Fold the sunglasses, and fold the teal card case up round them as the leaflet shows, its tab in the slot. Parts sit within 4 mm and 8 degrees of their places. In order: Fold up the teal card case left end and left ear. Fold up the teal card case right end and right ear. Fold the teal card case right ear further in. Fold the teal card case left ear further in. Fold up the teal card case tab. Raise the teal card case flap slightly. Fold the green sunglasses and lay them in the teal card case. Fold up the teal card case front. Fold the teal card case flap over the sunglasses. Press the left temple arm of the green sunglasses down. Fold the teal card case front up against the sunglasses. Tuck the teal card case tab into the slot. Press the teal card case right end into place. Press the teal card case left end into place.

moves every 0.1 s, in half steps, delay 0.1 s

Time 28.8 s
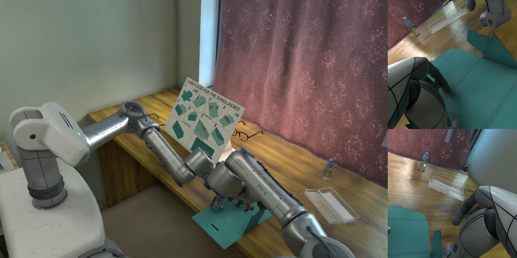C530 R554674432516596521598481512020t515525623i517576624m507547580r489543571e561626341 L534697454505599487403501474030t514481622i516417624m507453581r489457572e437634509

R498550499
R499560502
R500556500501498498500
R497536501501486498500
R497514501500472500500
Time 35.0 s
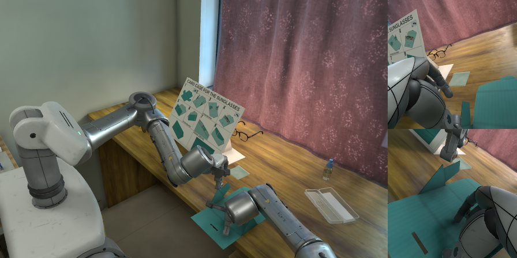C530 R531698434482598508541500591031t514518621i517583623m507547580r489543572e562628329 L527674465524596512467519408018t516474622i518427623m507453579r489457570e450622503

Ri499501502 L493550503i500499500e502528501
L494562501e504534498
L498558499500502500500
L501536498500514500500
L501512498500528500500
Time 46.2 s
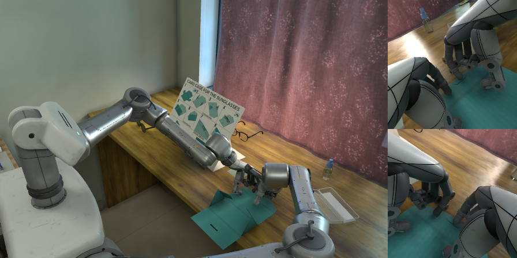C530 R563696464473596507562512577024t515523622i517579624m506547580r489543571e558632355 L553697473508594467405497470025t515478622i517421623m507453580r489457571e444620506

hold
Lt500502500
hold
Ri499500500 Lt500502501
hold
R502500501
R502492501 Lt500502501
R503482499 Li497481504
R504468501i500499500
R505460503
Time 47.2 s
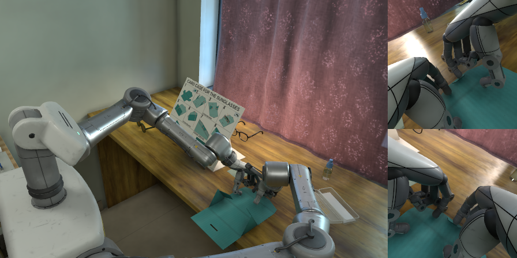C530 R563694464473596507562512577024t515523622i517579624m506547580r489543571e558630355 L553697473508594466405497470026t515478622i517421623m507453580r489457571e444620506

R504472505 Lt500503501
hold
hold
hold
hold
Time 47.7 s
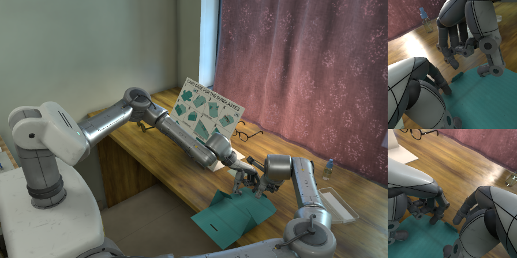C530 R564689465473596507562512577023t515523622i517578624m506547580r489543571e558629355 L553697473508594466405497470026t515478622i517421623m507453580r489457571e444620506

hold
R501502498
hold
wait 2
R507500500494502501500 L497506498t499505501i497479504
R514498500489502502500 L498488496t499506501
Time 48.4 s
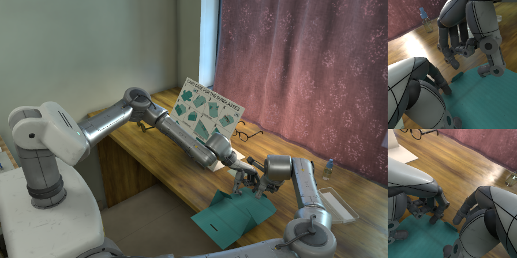C530 R564689465472596506562513577023t515523622i517578624m506547580r489543571e558629355 L553697473508594466405497470026t515479622i517420623m507453580r489457571e444620506

R516498499486502503500 L500478493498492503500t500502500i497482502
R512496496486502503500 L499476484499484502500t501498499i500500499
R511492495487500501500 L499480477501476498500t500497500i502511502
R509492497487500501500 L500490471501470498500t501493499i503519501m500500498r500500498
R512498496487502501500 L503498471501468498500t500499499i501510497m500500501r501500500
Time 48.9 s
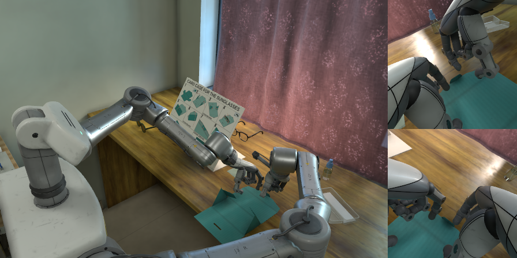C530 R568688464470595495563524574023t515523622i517578624m506547580r489543571e556627361 L553692470512594468410496457033t515480623i515409627m507453580r489457571e443619507

R514500497487502501500 L507500473502468497500i501505496m500500501r500500501e522524489
R509502497489502502500 L503502475502466497500i500502497r500500501e525520488
R507508497492500502500 L497498473502466497500
R501524496494500501500 L486500471502466497500t499502503i500502500
R498536496 L474504470499468497500t500496501i501506499m500500498r500500498
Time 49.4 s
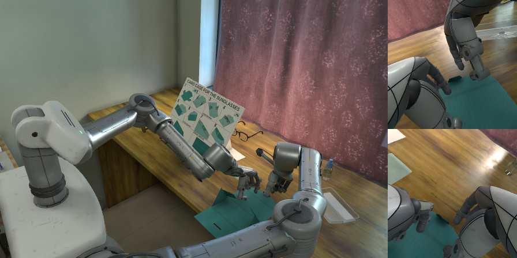C530 R571690463468594486563532571023t515523622i517578624m506547580r489543571e554626367 L554692464524594474427499431028t515480622i517420623m507453580r489457571e448624504

R497526498 L461508473498470496500t500501500i500501500m500500499r499500500
L454510475498474496500t500496498i500502499m500500499r500500499e497524501
L464518485498484499500t500500499i499496501m500500501r500500501e501520498
L483524493e501516498
L497528498500500500500e502520497
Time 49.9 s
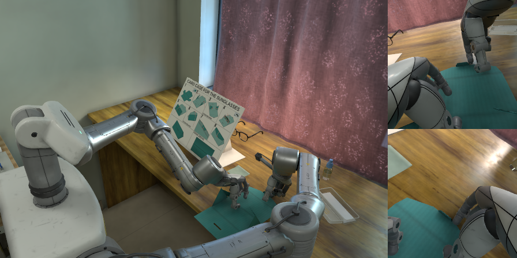C530 R571694463468594485563533570023t515523622i517578624m506547580r489543571e554629368 L545696458531593479444500417025t515478622i517421623m507453580r489457571e448630504

L500526500e502520497
L498522499
L498522499
Lt500501502i500500501
hold
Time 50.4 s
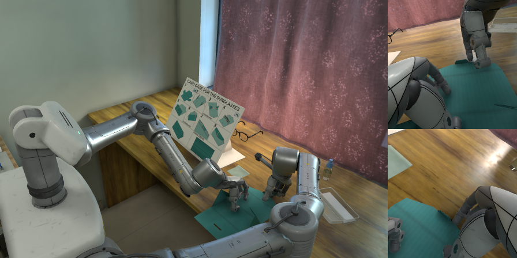C530 R571694463468594485563532570023t515523622i517578624m506547580r489543571e553629368 L546697458532592479444501417027t515479621i517419622m507453580r489457571e449632503

Lt500500503i500500502
R501498498 L498516499t499502503i499498502
R503494499 L498500499
R506488502 L500486500t500500502i500500501
R506484502 L511482502t500501501
R503482502 L518484505500498500500
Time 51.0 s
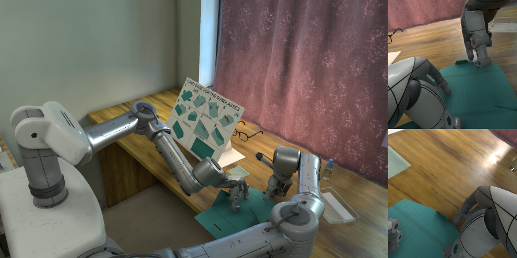C530 R572694463468594485563533570023t515523622i517578624m506547580r489543571e553629368 L546696459531593479444500417028t515479623i516418624m507453580r489457571e448631503

R503482502500498500500 L512500504t500500499
R504484501 L504518501e506512495
R504486501 L500526500e506518495
R504488501 L498524499e502518497
R504496501 Le502518497
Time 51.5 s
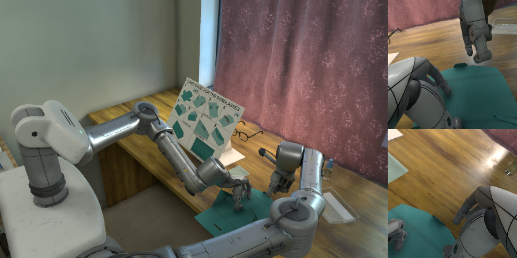C530 R573690464468594485562533571023t515523622i517578624m506547580r489543571e553627369 L549697459532593479445500416027t515480622i517420623m507453580r489457571e450632502

R504506501 L498522499t500499501
R500526500 Lt500498501i500502500
R498534499 Lt500495501i500505500m500500497r500500497
R498524499 Lt500493500i500507499
R498508499 Lt500493500m500500496r500500497
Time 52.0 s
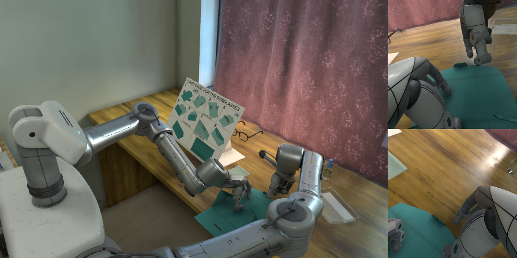C530 R574693464468593485562533571023t515523622i517578624m506547580r489543571e552629370 L549697459532592479445500416027t515480621i517420622m507453579r489457570e450632502

L497520501t500493501i500505500m500500497r500500497
Lt500495502i500501501m500500497r500500497
Lt500496502m500500497r500500497
Lt500497502i500499502m500500497r500499498
Lm500500499
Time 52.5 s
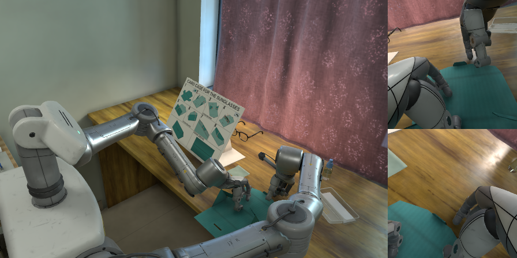C530 R574694464468594485562533571023t515523622i517578624m506547580r489543571e552630370 L549698459532593479445500417022t515477620i518426621m507453574r489456565e450632502

Lt500498502i499498502m500500501r500499501
Lm500500503r500500503
Li499497502m500500503
Lt500499502m500500503r500501503
hold
R497504501500498500500 Lm500500502
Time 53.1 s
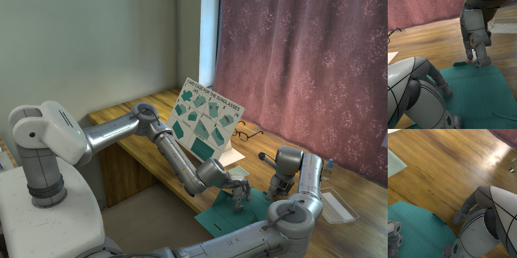C530 R574694464468594485562533571023t515523622i517578624m506547580r489543571e552630370 L549698459532592479445500416022t515478620i518426622m507453576r489456568e450632502

R496512499 Lr500500501
R495514497 Li499496502
R493508495 Lm500500501r500500501
R492502494
R493502493
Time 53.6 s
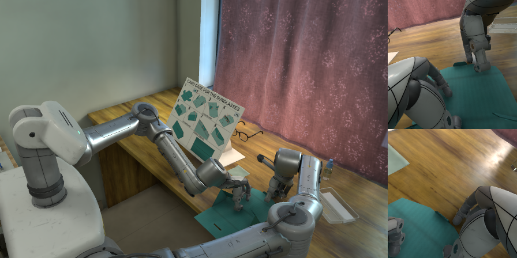C530 R572696463468594485562533572023t515523622i517578623m506547580r489543571e553630369 L549698459532593479445500416022t515478620i518426622m507453578r489456569e450632502

R493502493
R493502493
hold
hold
R497502498
R497496498i500497500
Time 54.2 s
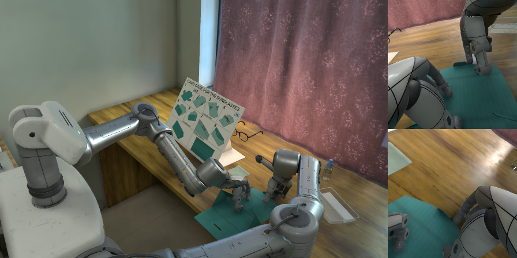C530 R571696462468594485562532572024t515523622i517580623m506547580r489543571e554630367 L549698459532592479445500417022t515478620i518426622m507453578r489456570e450632502

R497492498
R498488499500500500500i501495500
R498484496502500501500
R495482494502502504500i501494499
R491480492504502505500i501493498
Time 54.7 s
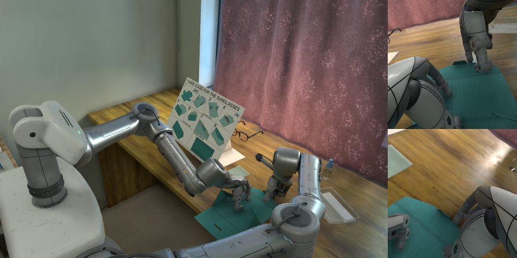C530 R571693462468594486562532572025t515523622i516581625m506547580r489543571e554629366 L549698459532592479445500417022t515478620i518426622m507453578r489456570e450632502

R490480490505502506500
R486482488504502508500i501491497
R483484486504502508500
R481488485503502507500i501492498
R481492485503502507500i501494499
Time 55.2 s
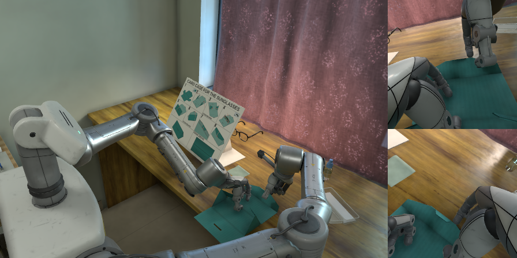C530 R568688460463593491562532572023t515523622i517578623m506547580r489543571e556627361 L549698459532592479445500417022t515478620i518426622m507453578r489456570e450632502

R481496485503502507500i500497500
R481494485504502505500i499503501
R483496483i499505502
R483500486
R488502489
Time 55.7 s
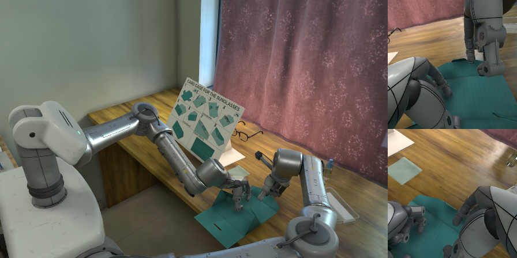C530 R563686456460591494562532571023t515523622i517576623m506547580r489543571e558627354 L549698459532593479445500417022t515477620i518426622m507453578r489456570e450632502

hold
R505500506
R517500517
R524502521498498499500
R526504523498498496500
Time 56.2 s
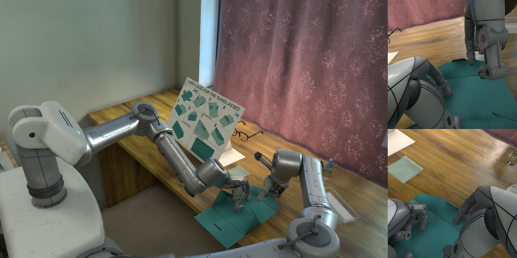C530 R563686456459591494562532571023t515523622i517578624m506547580r489543571e558627355 L549698459532593479445500417022t515477620i518426622m507453578r489456570e450632502

R524506521496498495500
R524510521495498494500
R517508517
hold
hold
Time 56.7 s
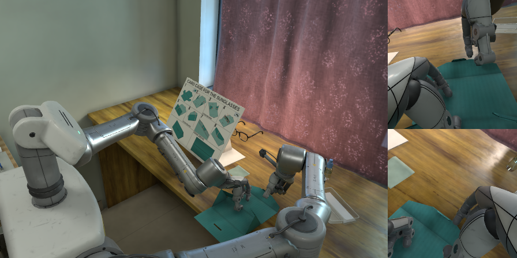C530 R570688461462592490562533572023t515523622i517578624m506547580r489543571e555628364 L549698459532593479445500417022t515478620i518426622m507453578r489456570e450632502

hold
R502502501499500497500
R510514507495498494500
R515526513491496492500
R507530507495498494500
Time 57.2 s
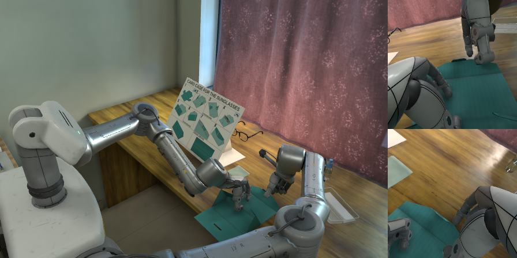C530 R571689462464593489562532571023t515523622i517578624m506547580r489543571e555628365 L549698459532593479445500416022t515477620i518426622m507453578r489456570e450632502

R495528497
R486516485502502501500
R481502482505502503500
R481488485507502507500
R486480488506504509500
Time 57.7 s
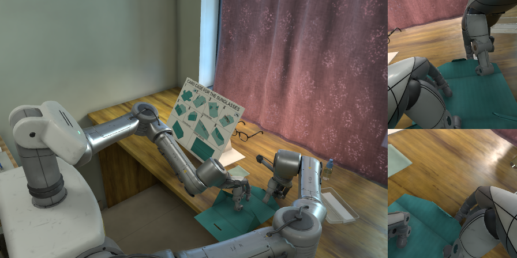C530 R570695461466593488563532571024t515523622i517578624m506547580r489543571e555630364 L549698459532592479445500417022t515477620i518426622m507453578r489456570e450632502

R486478485506504509500
R481480485507502507500i500499499
R481484485505502506500
R481488485
R488494489i501496499
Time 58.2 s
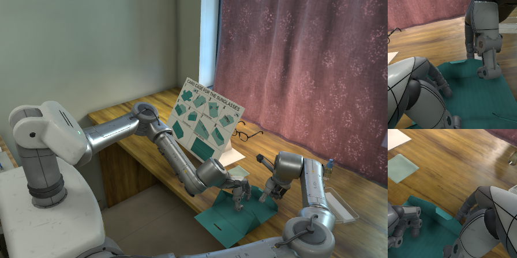C530 R565690457460591494562532571025t515523622i516581624m506547580r489543571e558629356 L549698459532593479445500417022t515477620i518426622m507453578r489456570e450632502

R497498498
R512504511498500499500i501495499
R522510520497498498500
R526516523496498495500i500497499
R522518520495498494500
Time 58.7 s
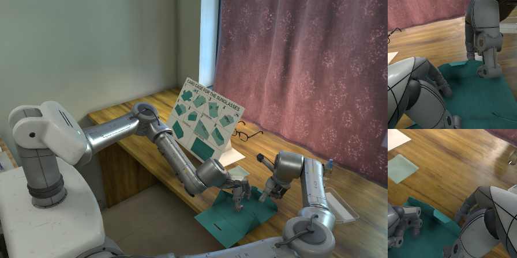C530 R566690458460591493562533571023t515523622i517577623m506547580r489543571e557629358 L549698459532593479445500417022t515477620i518426622m507453578r489456570e450632502

R514514512496498495500
R504506505i500502501
R500500500499500497500
hold
R500500500
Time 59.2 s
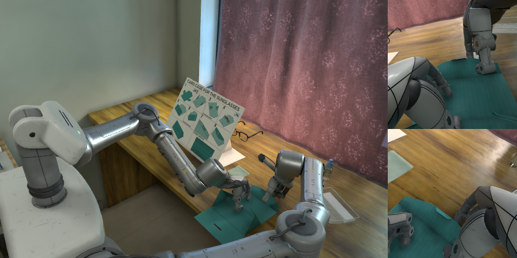C530 R570693461463592490562533571023t515523622i517577624m506547580r489543571e555630363 L549698459532593479445500417022t515477620i518426622m507453578r489456570e450632502

R502498501 L499514502m500500501r500500501
R508484506 L499496502t500500502i499495502
R512462508 L499472502t500501502m500500501r500500501e502476501
R507428500 L495436497t499504501i499494501m500500501r500500501
R502402487502498497500t500502500i500498500 L487406491
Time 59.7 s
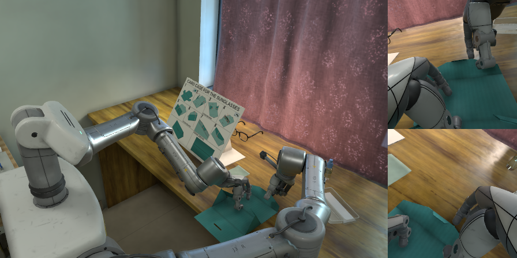C530 R572690462463592490562533571023t515523622i517578624m506547580r489543571e555628364 L549696460531593479445499416024t515478622i517422624m507453579r489456571e450630502

R497414469508494491500i500498499 L479396488i500497500e488434506
R496446453513490485500t501507499i501493498m500500498r500500498 L474404492t500501500i500499500e483434507
R499470446518488478500t500503500i500497500m501500500r501500500 L466428513502502501500
R499478441521486476500t501505500i500497501m500500501r500500501 L456450540502506504500t500499500
R493482439521484476500t500502500m500500501r500500501 L442476562504508505500t500495499i500503499m500500499r500500499
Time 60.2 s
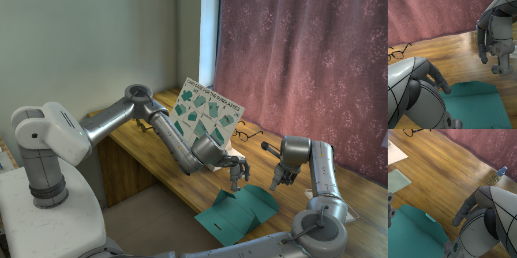C530 R572672454475597497561519577016t516528622i518573623m507547579r489543570e560618349 L543672459532593479445500417030t514481622i517418624m507453580r489456571e445614505

R487486438518486478500t500506498i501494498m500500498r500500499e509488409 L435490579505508506500t500499500i500501500m500500501r500500501e412482536
R481490436510492485500t500501500i500499500m500501500r499500500 L432498584505508506500t500499500i500502500m500500501r501500500e407484533
R478494434505496493500t500503501i500497501m500500501r500500501 L432498584504508505500t500496500i501506499m500500498r500500498e402490529
R476498432501496498500t500503501i500497501m500500501r500500501 L432498584505508503500t500501500i500501500m500500499r500500499e406488520
R473500433499498497500t501504500i501495500 L432498584507508505500t500497499i500504499m500500499
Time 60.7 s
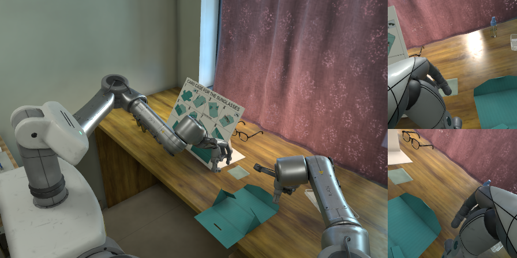C530 R570669437492599509554497584011t517532622i518570624m507547580r489543571e561614324 L527669479526595481439501421024t515478622i517422623m507453580r490456571e421609514

R472498432499498497500t501505500i501495500 L432498584505508506500t500501500i500498500m500500501r500500501
R472498432499498497500t501505500i501495500 L432498584504508505500t500499500i500500501m500500501r500500501
R473500433499498497500t501504500i500495500 L432496584504508505500i500499501
R474500439499498497500t501505500i500495500 L432498584504508505500t500498500i500501500e421484494
R485498463t501505500i501495500 L434498585507506505500t500497500i500503499e426482490
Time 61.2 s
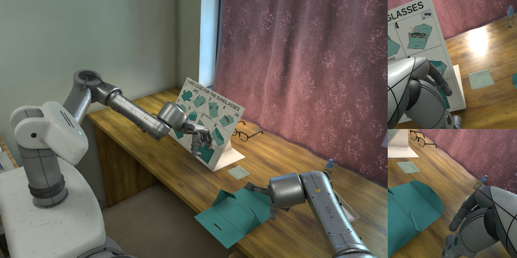C530 R563669419495599510552494585000t518539622i519562624m507547580r489543572e559611306 L509669503520597484432502426023t515477622i517422624m507453580r489456571e395606517

R495500487t501504500i501495499 L435496584507506505500t500495499i501506498m500500497r500500497
Rt500501500i500498499 L434498585505508506500t500500501i500500501m500500501r500500501
Rt501508497i501492496m500500498r500500498 L432498584504508505500t500497500i500502500m500499500r499500500
Rt502517492i503484490m500500496r500500497 L431498582505508503500t500500501i500499501m500500502r500500502
Rt502517492i504484490r500500497 L433496583507508505500
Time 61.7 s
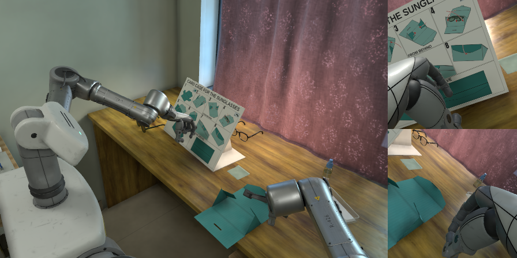C530 R561669415496599509552494585000t519544622i520557623m507547579r489543571e557611302 L491668526515598487427502431018t516474622i517425623m507453580r489457571e376602513

Rt502510496i502490495m500500497r500500497 L433496583505508506500
Rt501503499i501496498m500500497r500500497 L432496584505508506500t500499500e472488488
Rt500499500i500501500m500500497r500500497 L432496584507508505500i500501500e478488490
Rt500499500m500500497r500500497 L433496583507508505500t500498500i500502500
Rm500501497r500501498 L433498583507508505500t500497499i500503499m500500499r500500499
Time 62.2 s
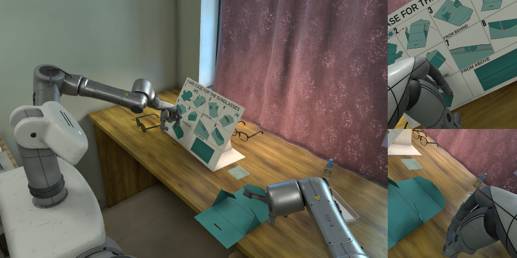C530 R561669415495599509552495585000t519544622i520557623m507547574r489544566e557610302 L473668549510599490422502437017t516472622i518426624m507453580r489457572e365600509

Ri500499499m500501499 L433496583505508506500t501494498i501506498m500500497r500500497
Rt501506498i501494497m500500501r500501501 L433496583505508506500t500499500i500501500m500499500r500500499
Rt503515493i503485491r500501501 L433496583507508505500t500497500i500502500m500500499
Rt503516492i503484490m500501498r500501498 L433496583507508505500t500501501i500499501m500500502r500500502
Rt502509496i502491495m500500497 L431496582505508506500i500501501r500500501
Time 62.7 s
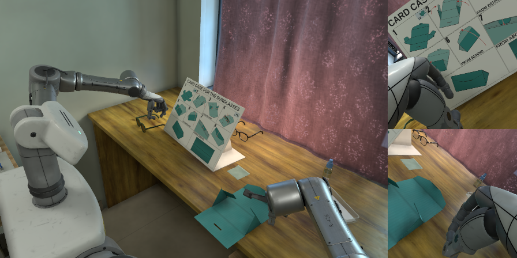C530 R561669415495599509552495585000t519545621i520556622m507547572r489545565e557610302 L455668573506600494417501444011t517468622i518429623m507453579r489457570e362600509

Rt500502499i501497498m500500497r500501497 L434496581505508506500
Rt500498500i500502500m500500497r500501497 L438500579507508507500t500499500e534512514
Rt500498500m500501499r500500499 L447512566507506505500t500499500e536514515
R499498497m500500502r500499502 L464528548505504503500
Rt501504499i501495498m500499504r500499503 L482550529
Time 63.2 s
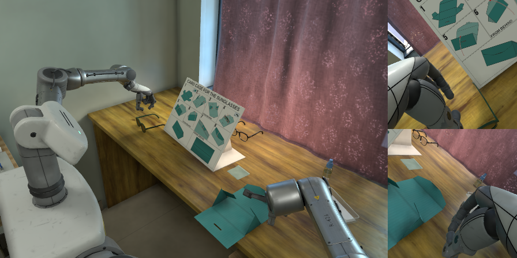C530 R561669415496599509552495585000t519543621i520558622m507548568r489546561e557610302 L438669594501600498414500450011t517468622i518430624m507453580r489457571e368603512

Rt499496501i499503501m499499511r500498510 L496558512
Rt500499502i499501502 L501538503502500501500
Rt500500501i499500501 L499510497
Rm500500502
Rt501503498i501497498
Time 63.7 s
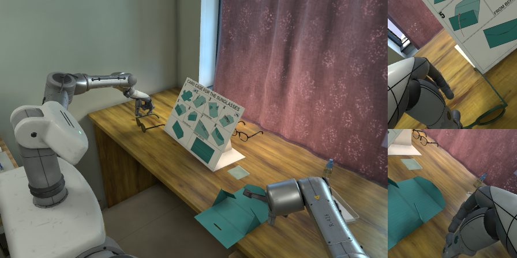C530 R561669415496599509552495585000t518542622i520559624m506547579r489544571e557610302 L436680599500600499413500450010t517468622i518430624m507453580r489457571e372608514

Rt502513494i502489492m500500498r500500497
Rt504521489i504481486m500500496
R499498497t504518491i504483488r500500497 L501496496
R501498496t502511495i502489493m500500497r500500497
Rt501505498i502495497m500500497r500500497
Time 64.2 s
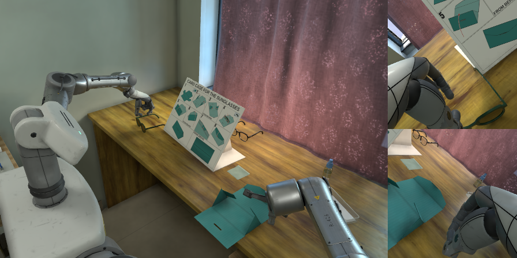C530 R561669415495599509552495585000t519546620i520556621m507547576r489544568e557610302 L436680599500600499413500450010t517468622i518430624m507453580r489457571e372608514

Rt499493502i498507503m500500505r500500504
Rt499496503i496504503
Rt499497502i498503502r500500504
Rt500500501 L491506492
Rt501502500i500499500 L480520484
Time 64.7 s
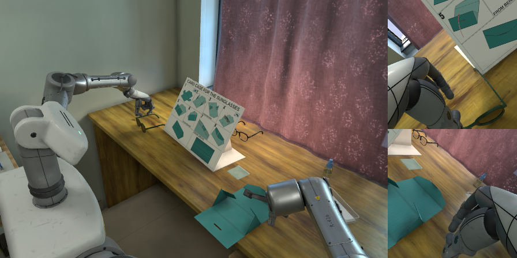C530 R561669415495599509552495585000t518542622i520561624m507547580r489544571e557610302 L436679599500600499413500450010t517468622i518430624m507453580r489457571e372608514

Rt501503500 L474528482
L478530482
Rt501504498i500499497m500500499 L486530488
Rt503513494i502489492m500500497r500500497 L495528494
Rt504521488i504482486m500500496 L498520496
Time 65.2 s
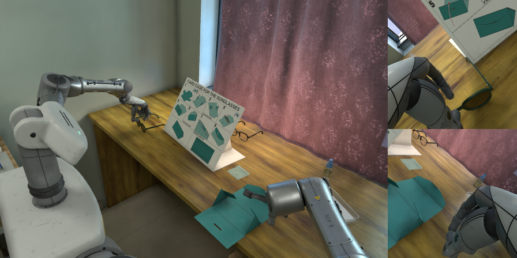C530 R561669415496599509552495585000t519545622i520560623m507547580r489544571e557610302 L431687595500600500413500450010t517468622i518430624m507453580r489457571e367609512

Rt504518490i504484489m500500496r500500497 L499506497
Rt502511494i502490493m500500497r500500497
Rt501505498i502496498m500500497r500500497 Lt500498500i500503500
Rt500499501i501502501m500500497r500500497 Lt501495500i501505500
Rt499495502i499504502m500500497r500501497 Li501506500
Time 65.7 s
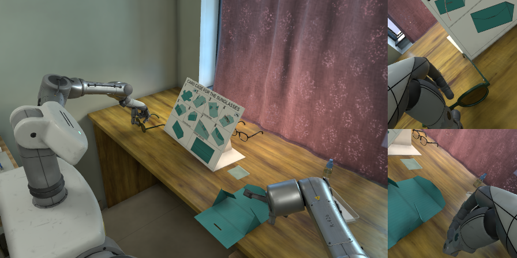C530 R561669415495599509552495585000t520548620i520559621m507547574r489544566e557610302 L431690595500600499413500450010t517468622i518431624m507453580r489457571e368610513

Rm500500497r500501497 Lt501495500i501506500
Rt500503498i500496498m500501499r500501499 Lt501495500i500506500
Rt503514494i503485492 Lt501495500i500506500
Rt505522488i505478486m500501500r500501500 Lt501495500i501506499
Rt503516492i501484490m500500497r500501498 Lt501495500i501505499
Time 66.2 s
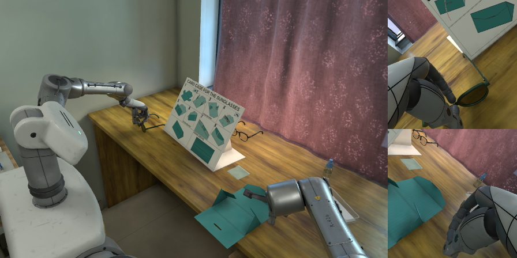C530 R561669415496599509552495585000t519547620i522559621m507548571r489545563e557610302 L431690595500600499413500450000t518460622i519440624m507453580r489457571e368610513

Rt502510495i499490494m500500497r500501497 Lt500499499i500502498
Rt501504498i502495498m500500497 Lt500496498i500505497m500500497r500500498
Rt500498501i500501501m500501497r500501497 Li501505497r500500497
Rt499495502i498505502m500501498r499501499 Lt500495498m500500496r500500497
Rm500500502r500500502 Lt500495498m500500497r500500497
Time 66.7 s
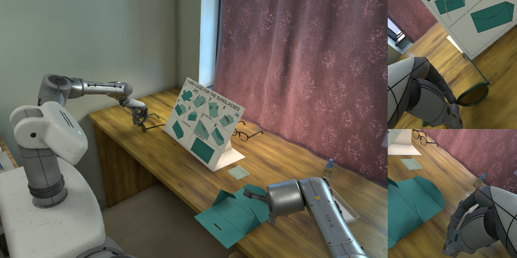C530 R561669415496599509552495585000t519546620i522559621m507548567r489546559e557610302 L431690595500600499413500450000t518458622i519442624m507453578r489456569e368610513

Rt501503499i500497499m500499505r500499504 Lm500500497r500500497
Rt503514494i502485492r500498504 Lt500496499m500500497r500500497
Rt505522489i504477486m500500501r500499501
Rt503517492i501484490m500501497r500501498 Lm500500497r500499497
Rt502510495i500490494r500501497 L493490495
